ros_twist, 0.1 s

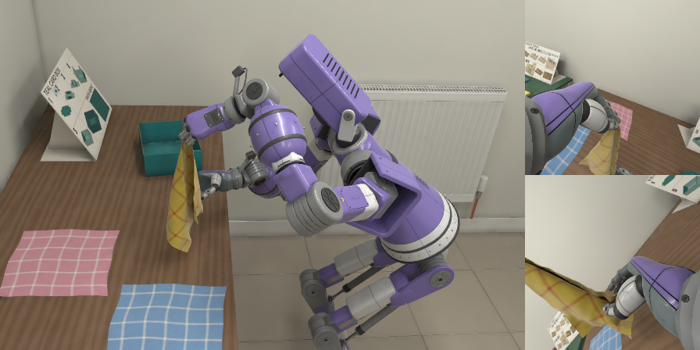R 549 52 168, 42 91 0, 91 -42 0, 28, tips 15 25 124, 21 68 126, 4 68 126, -12 69 122. L 568 118 397, 40 -59 -70, -82 -57 0, 0, tips 13 -43 124, 22 -47 125, 4 -47 124, -13 -47 122. Base. Camera 535 1331 1051, -11 -84 -54, -99 9 6

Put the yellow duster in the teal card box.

right_twist: {linear: {x: 0.000, y: 0.000, z: 0.000}, angular: {x: 0.00, y: 0.00, z: 0.00}}
right_gripper: {position: 0.018}
right_thumb: {thumb_x: 0.000, thumb_y: 0.000, thumb_z: 0.000}
right_index: {index_x: 0.000, index_y: 0.000, index_z: 0.000}
right_middle: {middle_x: 0.000, middle_y: -0.013, middle_z: 0.000}
right_ring: {ring_x: 0.000, ring_y: 0.000, ring_z: 0.000}
left_twist: {linear: {x: 0.000, y: 0.000, z: 0.000}, angular: {x: 0.00, y: 0.00, z: 0.00}}
left_gripper: {position: 0.000}
left_thumb: {thumb_x: 0.000, thumb_y: 0.000, thumb_z: 0.000}
left_index: {index_x: 0.000, index_y: 0.000, index_z: 0.000}
left_middle: {middle_x: 0.000, middle_y: 0.000, middle_z: 0.000}
left_ring: {ring_x: 0.000, ring_y: 0.000, ring_z: 0.000}
cmd_vel: {linear: {x: 0.000, y: 0.000}, angular: {z: 0.00}}
